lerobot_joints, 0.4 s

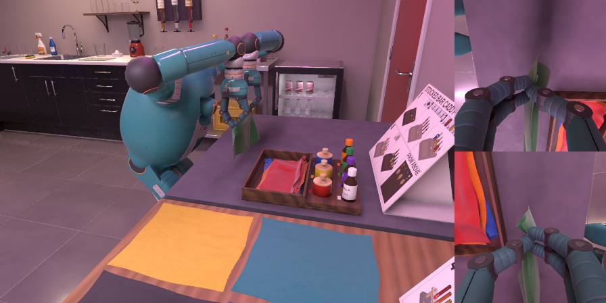R joints 111 101 -59 132 115 -97 -119, 359 -286 162, 0 -1 -100, -100 1 0, 0, tips 0 -4 143, 12 6 145, -12 6 146. L joints 136 29 -73 100 -70 91 101, 357 -96 163, 0 0 -100, 100 -1 0, 0, tips 0 3 143, 12 -7 144, -12 -7 146. Torso joints 380. Base. Camera 662 -1261 485, -30 87 -38, 95 31 -2
{"right_j1.pos": 111.0, "right_j2.pos": 100.8, "right_j3.pos": -59.0, "right_j4.pos": 132.0, "right_j5.pos": 115.4, "right_j6.pos": -96.6, "right_j7.pos": -118.7, "right_grip.pos": 0, "right_thumb_x.pos": 0.0, "right_thumb_y.pos": -3.7, "right_thumb_z.pos": 142.7, "right_index_x.pos": 11.5, "right_index_y.pos": 5.6, "right_index_z.pos": 144.8, "right_middle_x.pos": -11.5, "right_middle_y.pos": 6.1, "right_middle_z.pos": 145.5, "left_j1.pos": 135.6, "left_j2.pos": 29.4, "left_j3.pos": -73.2, "left_j4.pos": 100.3, "left_j5.pos": -69.5, "left_j6.pos": 90.7, "left_j7.pos": 101.2, "left_grip.pos": 0, "left_thumb_x.pos": 0.0, "left_thumb_y.pos": 3.4, "left_thumb_z.pos": 142.7, "left_index_x.pos": 11.5, "left_index_y.pos": -6.9, "left_index_z.pos": 144.0, "left_middle_x.pos": -11.5, "left_middle_y.pos": -6.7, "left_middle_z.pos": 145.6, "t1.pos": 379.9, "forward.pos": 0.0, "left.pos": 0.0, "turn_left.pos": 0.0}

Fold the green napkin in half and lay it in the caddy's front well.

{"right_j1.pos": 111.0, "right_j2.pos": 100.6, "right_j3.pos": -59.0, "right_j4.pos": 131.9, "right_j5.pos": 115.4, "right_j6.pos": -96.7, "right_j7.pos": -118.5, "right_grip.pos": 0, "right_thumb_x.pos": 0.0, "right_thumb_y.pos": 9.2, "right_thumb_z.pos": 135.6, "right_index_x.pos": 11.5, "right_index_y.pos": -4.7, "right_index_z.pos": 139.8, "right_middle_x.pos": -11.5, "right_middle_y.pos": -5.7, "right_middle_z.pos": 140.1, "left_j1.pos": 135.5, "left_j2.pos": 29.5, "left_j3.pos": -73.2, "left_j4.pos": 100.3, "left_j5.pos": -69.5, "left_j6.pos": 90.7, "left_j7.pos": 101.1, "left_grip.pos": 0, "left_thumb_x.pos": 0.0, "left_thumb_y.pos": -9.3, "left_thumb_z.pos": 135.7, "left_index_x.pos": 11.5, "left_index_y.pos": 0.4, "left_index_z.pos": 141.0, "left_middle_x.pos": -11.5, "left_middle_y.pos": 5.9, "left_middle_z.pos": 140.1, "t1.pos": 379.9, "forward.pos": 0.9, "left.pos": -62.9, "turn_left.pos": 0.0}
